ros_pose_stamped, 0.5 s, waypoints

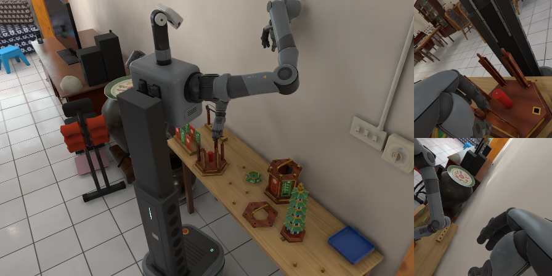R 518 -222 751, 1 -1 -100, 40 92 0, 38, tips 17 20 123, 26 74 125, 6 74 124, -13 40 67. L 419 41 154, -2 -2 -100, 87 48 -3, 0, tips 14 -35 122, 24 -58 124, 6 -45 63, -14 -42 57. Base. Camera -812 -993 1345, 60 54 -59, 65 -76 -4
right_pose: {position: {x: 0.5177, y: -0.2219, z: 0.7506}, orientation: {x: 0.205, y: 0.979, z: -0.002, w: 0.005}}
right_gripper: {position: 0.0380}
right_thumb: {thumb_x: 0.0171, thumb_y: 0.0196, thumb_z: 0.1232}
right_index: {index_x: 0.0260, index_y: 0.0740, index_z: 0.1245}
right_middle: {middle_x: 0.0056, middle_y: 0.0741, middle_z: 0.1241}
right_ring: {ring_x: -0.0131, ring_y: 0.0402, ring_z: 0.0667}
left_pose: {position: {x: 0.4189, y: 0.0415, z: 0.1538}, orientation: {x: -0.508, y: -0.861, z: 0.013, w: 0.006}}
left_gripper: {position: 0.0000}
left_thumb: {thumb_x: 0.0138, thumb_y: -0.0347, thumb_z: 0.1222}
left_index: {index_x: 0.0245, index_y: -0.0578, index_z: 0.1243}
left_middle: {middle_x: 0.0056, middle_y: -0.0446, middle_z: 0.0630}
left_ring: {ring_x: -0.0135, ring_y: -0.0424, ring_z: 0.0565}
base: {forward: 0.0000, left: 0.0000, turn_left: 0.000}

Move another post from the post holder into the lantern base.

right_pose: {position: {x: 0.5196, y: -0.2218, z: 0.7503}, orientation: {x: 0.205, y: 0.979, z: -0.002, w: 0.004}}
right_gripper: {position: 0.0382}
right_thumb: {thumb_x: 0.0173, thumb_y: 0.0200, thumb_z: 0.1232}
right_index: {index_x: 0.0265, index_y: 0.0742, index_z: 0.1245}
right_middle: {middle_x: 0.0056, middle_y: 0.0733, middle_z: 0.1241}
right_ring: {ring_x: -0.0133, ring_y: 0.0400, ring_z: 0.0662}
left_pose: {position: {x: 0.4184, y: 0.0434, z: 0.1638}, orientation: {x: -0.509, y: -0.861, z: 0.012, w: 0.007}}
left_gripper: {position: 0.0047}
left_thumb: {thumb_x: 0.0149, thumb_y: -0.0322, thumb_z: 0.1225}
left_index: {index_x: 0.0246, index_y: -0.0615, index_z: 0.1248}
left_middle: {middle_x: 0.0056, middle_y: -0.0446, middle_z: 0.0629}
left_ring: {ring_x: -0.0134, ring_y: -0.0425, ring_z: 0.0564}
base: {forward: -0.0001, left: 0.0000, turn_left: 0.000}
